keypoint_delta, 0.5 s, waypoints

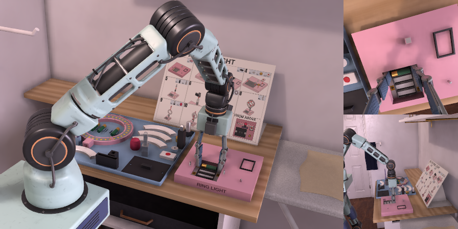R 160 715 1081, 0 100 0, 94 0 -35, 58. Base. Camera 754, 2 45 89, 100 -5 0

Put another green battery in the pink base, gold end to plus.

R500468500504500499496500502 B500500500
